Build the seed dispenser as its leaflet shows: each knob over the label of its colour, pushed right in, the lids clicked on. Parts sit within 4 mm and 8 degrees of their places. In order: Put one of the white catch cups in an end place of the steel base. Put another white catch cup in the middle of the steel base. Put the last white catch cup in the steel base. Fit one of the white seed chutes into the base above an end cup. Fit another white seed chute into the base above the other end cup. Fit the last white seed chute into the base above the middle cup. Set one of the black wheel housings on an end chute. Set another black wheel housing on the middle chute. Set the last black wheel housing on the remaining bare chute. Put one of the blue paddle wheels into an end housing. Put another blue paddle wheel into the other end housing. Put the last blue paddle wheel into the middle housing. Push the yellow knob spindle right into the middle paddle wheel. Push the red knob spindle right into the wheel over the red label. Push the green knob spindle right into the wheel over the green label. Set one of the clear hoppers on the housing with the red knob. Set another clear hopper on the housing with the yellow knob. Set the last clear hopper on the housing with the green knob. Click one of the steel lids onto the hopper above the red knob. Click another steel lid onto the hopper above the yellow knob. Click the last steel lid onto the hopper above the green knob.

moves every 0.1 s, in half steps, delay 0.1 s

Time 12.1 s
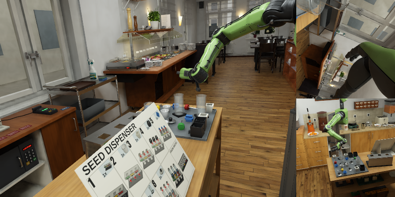C518 R556575575538521590409489540096t515488623i523606624m506606625r490540566e606519561

B513501574
B512501570
B511501565
R502500501 B510501560
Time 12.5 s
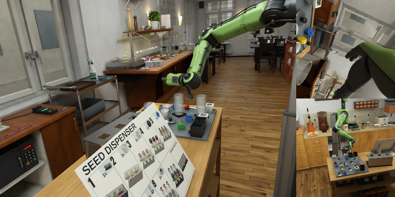C518 R531575543518521596403489520096t515488623i523606624m506606625r490540566e582519540

B509501554
B507501546
R501500503 B506501540
R501500503 B505501532
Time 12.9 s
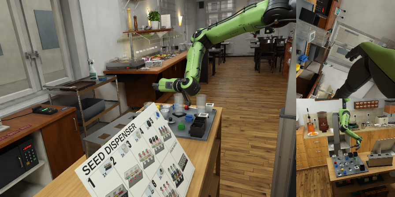C518 R516575516502521598401489504096t515488623i523606624m506606625r490540566e565519518

B505501525
R502500501 B503501518
R501500503500502500500 B502501510
R503500503
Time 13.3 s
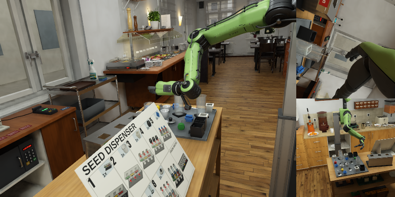C518 R512575506496521598401489499096t515488623i523606624m506606625r490540566e561519511

hold
hold
hold
hold
